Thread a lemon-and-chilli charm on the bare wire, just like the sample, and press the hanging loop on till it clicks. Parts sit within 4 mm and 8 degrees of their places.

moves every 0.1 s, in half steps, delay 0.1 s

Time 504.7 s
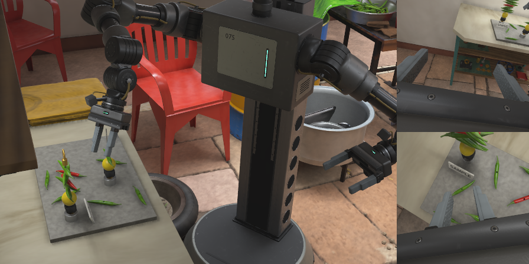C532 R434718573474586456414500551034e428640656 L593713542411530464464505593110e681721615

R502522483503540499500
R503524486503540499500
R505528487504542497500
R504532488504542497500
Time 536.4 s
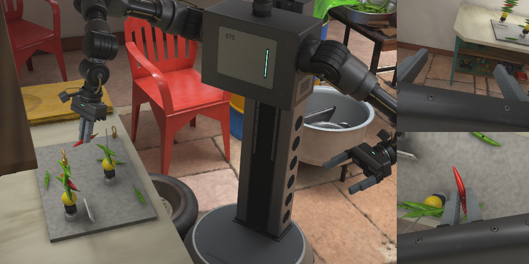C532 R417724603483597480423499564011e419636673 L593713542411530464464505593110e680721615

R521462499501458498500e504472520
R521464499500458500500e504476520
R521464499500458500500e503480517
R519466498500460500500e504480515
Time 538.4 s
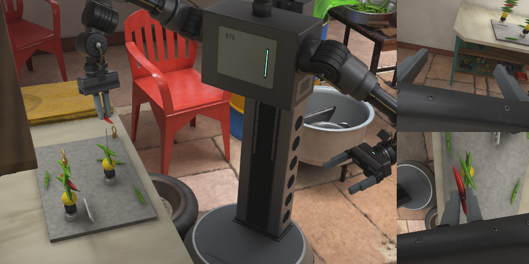C532 R434704602514597478417500445011e423623679 L593713542411530464464505593110e680721615

hold
R501500494
R505500487
R507502477
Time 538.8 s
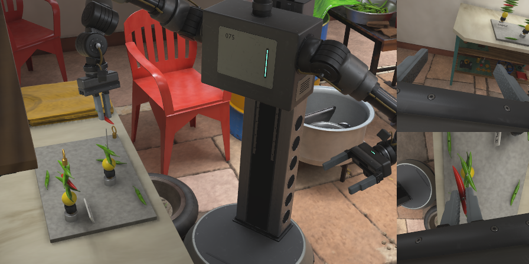C532 R434705601515597479418500443011e423623679 L593713542411530464464505593110e680721615

R508502471
R509504469
R507506472
R506506479
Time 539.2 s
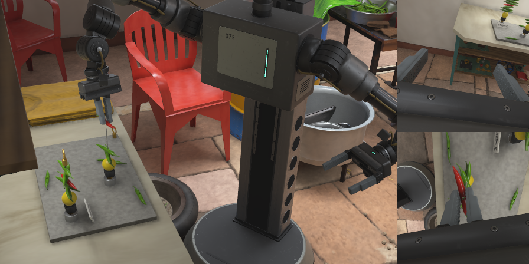C532 R436705595515597479418500443011e426623673 L593713542411530464464505593110e680721615

R505504487
R501504494
R501508498
R500512500
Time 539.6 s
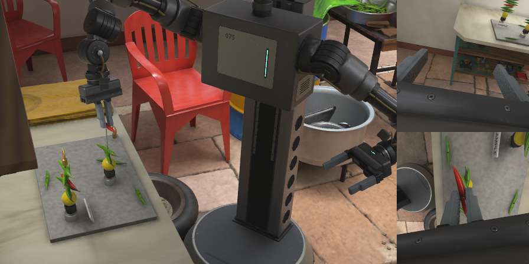C532 R437706592514597479418500443011e427624670 L593713542411530464464505593110e680721615

R500514500
R500520500
R500530500
R499544502
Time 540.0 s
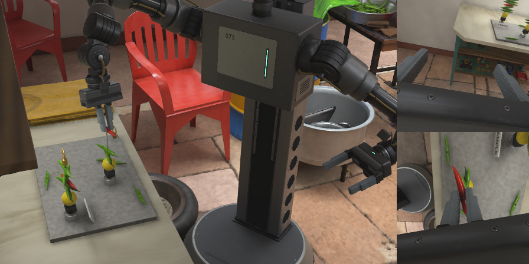C532 R437709592515597479418500443011e426626670 L593713542411530464464505593110e680721615

R499554502
R499554502
R500548500
R500536500
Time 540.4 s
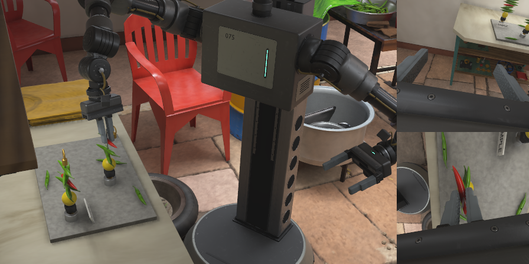C532 R437720592515597479418500443011e424632668 L593713542411530464464505593110e680721615

R500524500500500500513
R500512500
hold
hold
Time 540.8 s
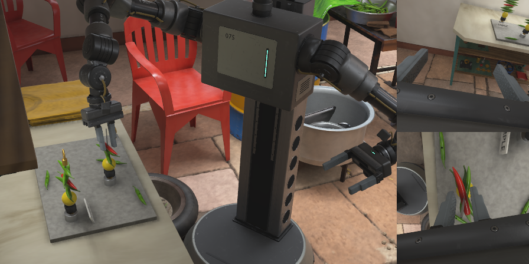C532 R437725592515597479418500443024e423635667 L593713542411530464464505593110e680721615

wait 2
R488486514495504497500
R477472529491508496500
R457468541485514490500
R444478545479516487510
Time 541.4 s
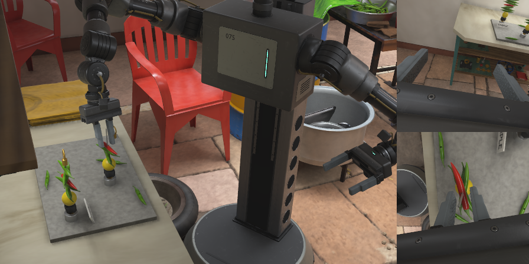C532 R435722595515596476416499445024e420635672 L594713541411530464464505593110e680721615

R424502540476518486500
R414522528474518485500e446568598
R408540514473518487500
R403548501472520488500
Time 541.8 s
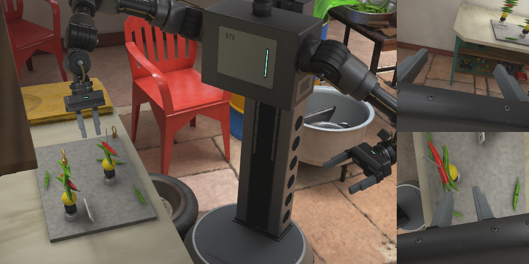C532 R421722603520589459410500456034e409642692 L593713542411530464464505593110e680721615

R406554491472520488500
R410558484471520490500
R413562481471520492500
R420566480472520493500
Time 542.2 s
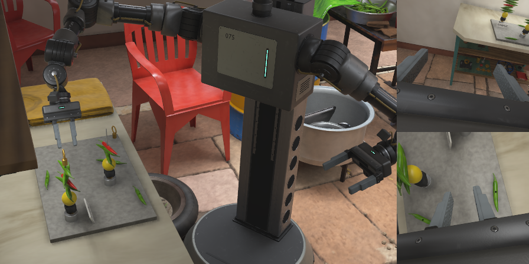C532 R402732602520577440405500468034e404658702 L593713542411530464464505593110e680721615

R437562482474520494500
R455554482476518495500
R477540484481512497500
R491526487487508498500
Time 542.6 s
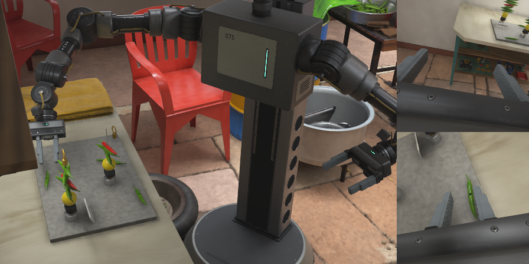C532 R389743599515566426402500480034e403673704 L593713542411530464464505593110e680721615

R498514490492504498500
R500506496496502500500
hold
hold
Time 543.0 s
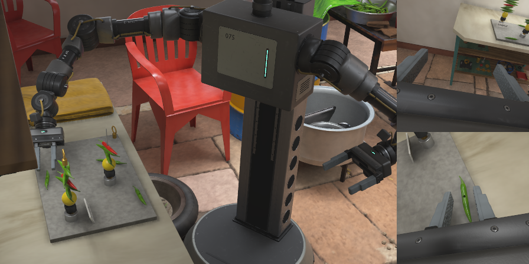C532 R387748596512559420401500485034e403678704 L593713542411530464464505593110e680721615

hold
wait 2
R503500499
hold
hold
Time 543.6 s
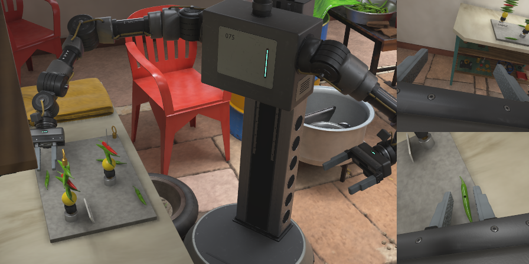C532 R387748596512559420401500485034e403678704 L593713542411530464464505593110e680721615

hold
R500510496
R501518489
R502524487
R502522487
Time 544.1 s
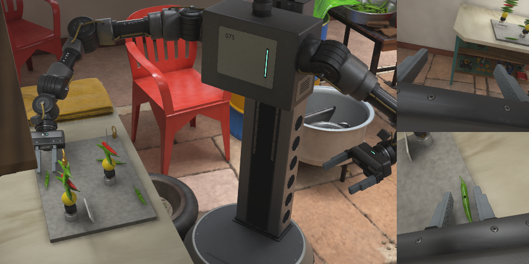C532 R387750595512559420401500485034e403680703 L593713542411530464464505593110e680721615

R502520492
R501514494500500500486
R500508496
R502506496
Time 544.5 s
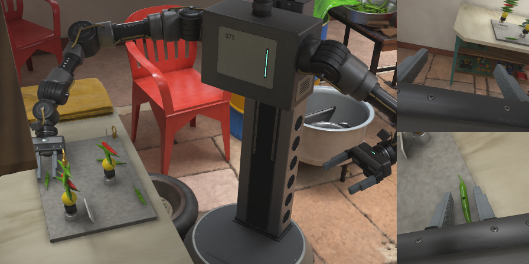C532 R388754593512559420401500485034e404682700 L593713542411530464464505593110e680721615

hold
hold
hold
R499500502500500500488
hold
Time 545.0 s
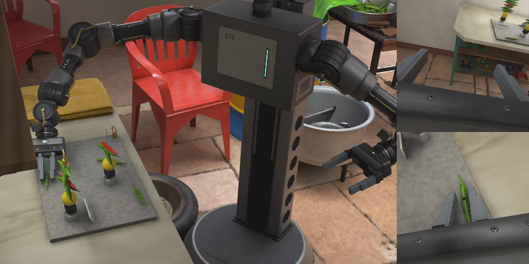C532 R388755593512559420401500485020e404683699 L593713542411530464464505593110e680721615

hold
hold
R500500500500500500497
R500500500500500500497
R500500500500500500497
R500500500500500500505
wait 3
R504478502500502500500
R512452504500504500500
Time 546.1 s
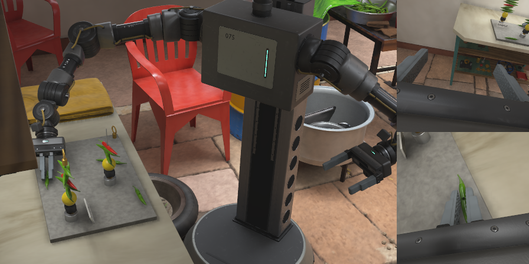C532 R388755593512559420401500485011e404683699 L593713542411530464464505593110e680721615

R528428512500506500500e491450536
R545416518500506500500e491444545
R557412524500506500500e494446553 Le500500500
R564412528500506500500
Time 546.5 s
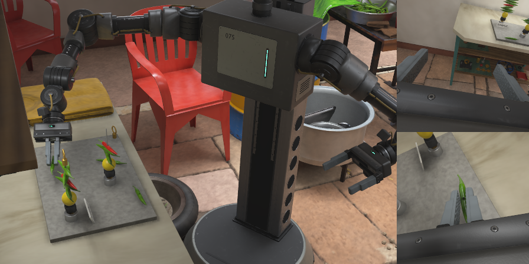C532 R394740595508559420401500489011e402674706 L593713542411530464464505593110e680721615

R567418531501506498500
R570418531501506498500
R572420530500506500500
R576422527500506500500
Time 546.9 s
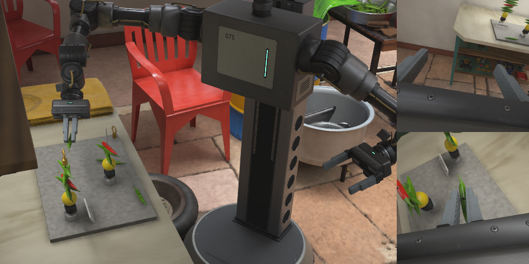C532 R406725601505559420400500494011e402666717 L593713542411530464464505593110e680721615

R579426522501506498500
R580432515503504499500e505454498
R580444505502504501500e505452482
R577458494e505456462
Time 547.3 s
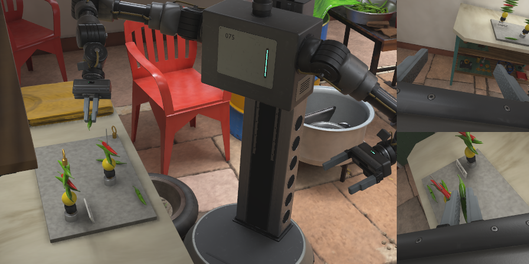C532 R424708606501559419400500498011e403658721 L593713542411530464464505593110e680721615

R568472485500502500500e505464454
R555484480
R540492478
R528496480
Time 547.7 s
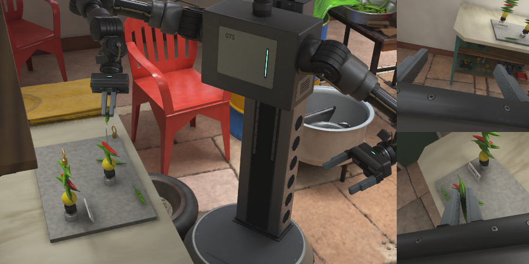C532 R437703603500559419400500500011e404651713 L593713542411530464464505593110e680721615

R513498487
hold
R500500500
hold
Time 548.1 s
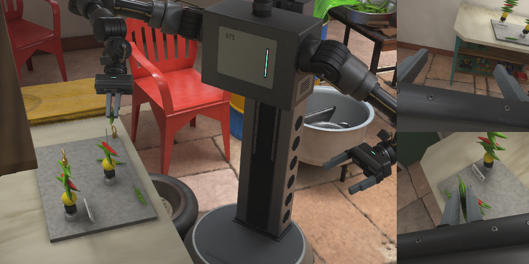C532 R439703601500559420400500500011e405649708 L593713542411530464464505593110e680721615

hold
R497500492
R494500486500502500500
R491502478
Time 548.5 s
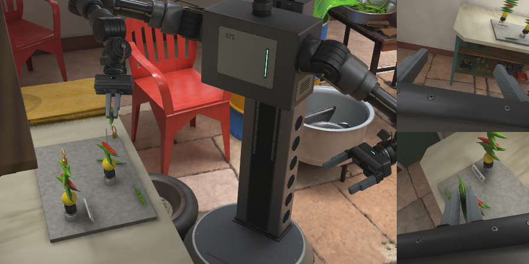C532 R439703600500559420400500500011e405649707 L593713542411530464464505593110e680721615

R489502472
R488504470
R487504473
R490506479
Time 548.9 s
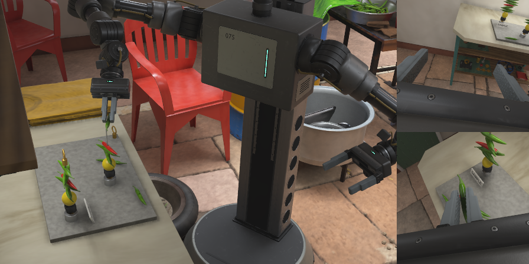C532 R437704595500559420400500500011e405649703 L593713542411530464464505593110e680721615

R496504487
R498506495
R498508499
R499512502
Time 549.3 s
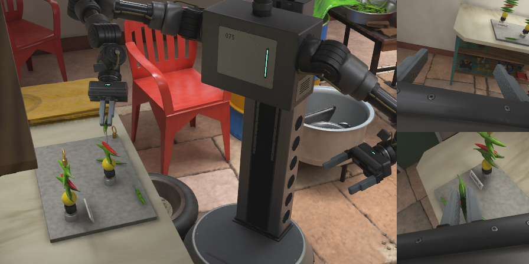C532 R436705592500559420400500500011e405651701 L593713542411530464464505593110e680721615

R500516500
R500526500e499506497
R500536500e498516495
R500548500
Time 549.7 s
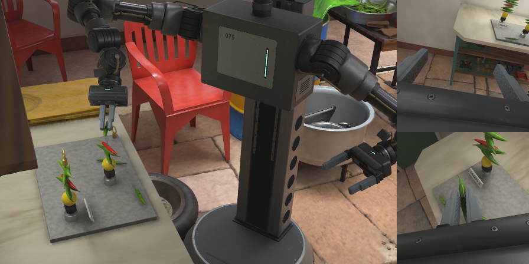C532 R436709592499559420400500500011e405652700 L593713542411530464464505593110e680721615

R500556500
R499548502
R499534502500500500513
hold
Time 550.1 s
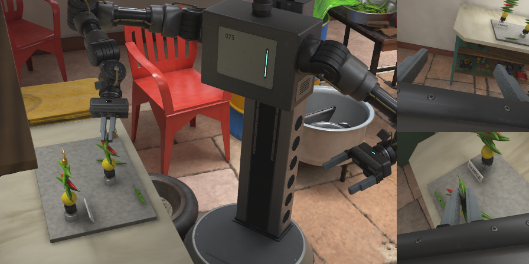C532 R436718592499560420400500500011e404659699 L593713542411530464464505593110e680721615

R500506500
R500500500
hold
hold
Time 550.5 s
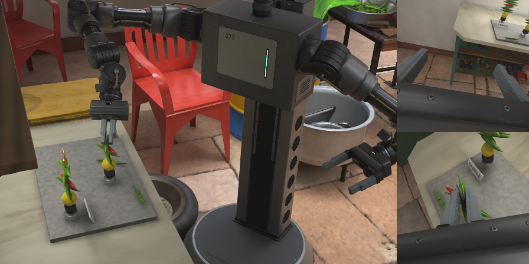C532 R436721592500560420400500500011e404661699 L593713542411530464464505593110e680721615

hold
hold
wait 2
R499494506507506499500
R501486512514512498500
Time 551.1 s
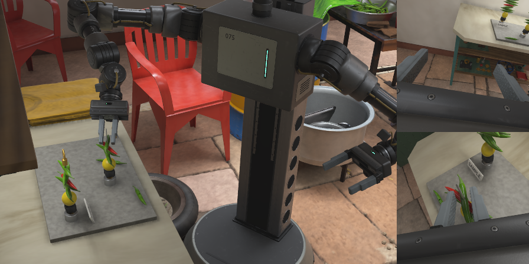C532 R436721592500560420400500500024e404660699 L593713542411530464464505593110e680721615

R504476518519518498500
R508470520523524498510
R507470521524530496500
R510476521524534496500e544414435
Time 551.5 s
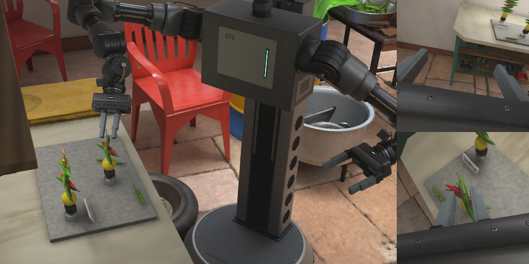C532 R436717595493567426400501510024e407650694 L593713542411530464464505593110e680721615

R513486518522536496500e548422430
R515496514520536496500e551436429
R515506510516538495500
R516512508514538494500
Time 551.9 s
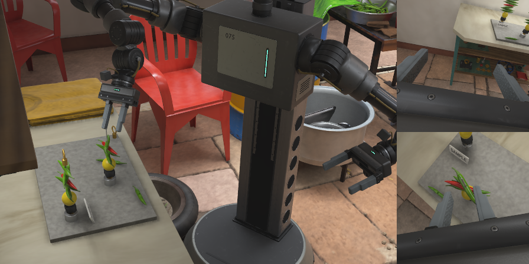C532 R439713599478579442406500535034e416635681 L593713542411530464464505593110e680721615

R518516505514538494500
R518520505513538493500
R518524500511538492500
R517526497511538492500e546496440
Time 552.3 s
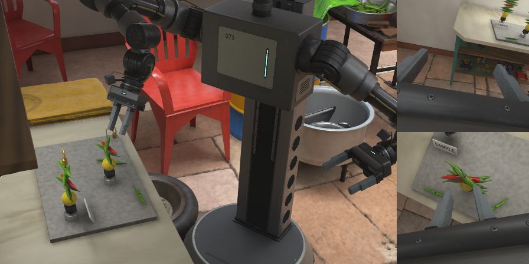C532 R442716600469585457419500559034e425630667 L593713542411530464464505593110e680721615

R516528495511538492500e554486442
R516528495508538493500e554488446
R517528493506538492500
R518528491506538492500
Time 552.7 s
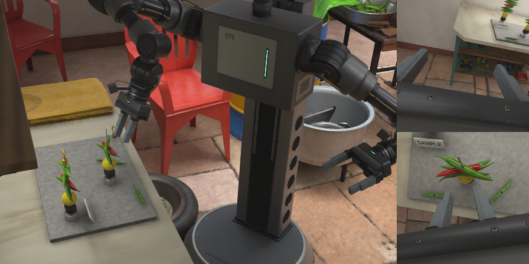C532 R445721599465589470435500576034e435629656 L593713542411530464464505593110e680721615

R517528488504538491500
R515528488504540491500e535514462
R513528487504540491500e540506464
R514526485502538492500e535512466
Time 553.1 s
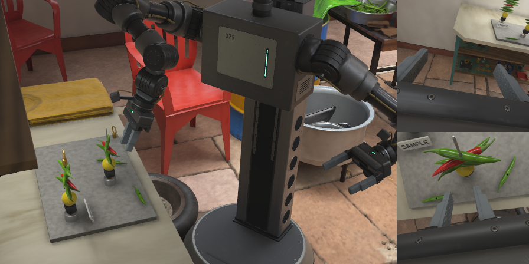C532 R449727597464592485462500592034e442632647 L593713542411530464464505593110e680721615

R515524483502538492500
R513526484502538492500
R511526483500538491500
R512524481500538491500
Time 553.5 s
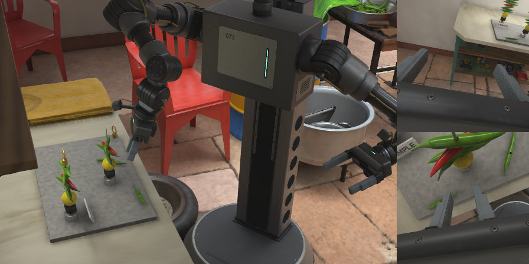C532 R452733593467594496488500599034e448637640 L593713542411530464464505593110e680721615

R514522480500538491500
R514522480500538491500e525522477
R513520479497540492500e528512480
R510518480497540492500
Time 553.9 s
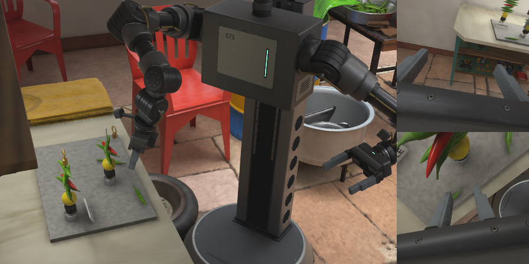C532 R454737590472596504512500599034e451643636 L593713542411530464464505593110e680721615

R510518480496538494500
R507518481496538494500
R507518481496538494500
R507516481496538494500
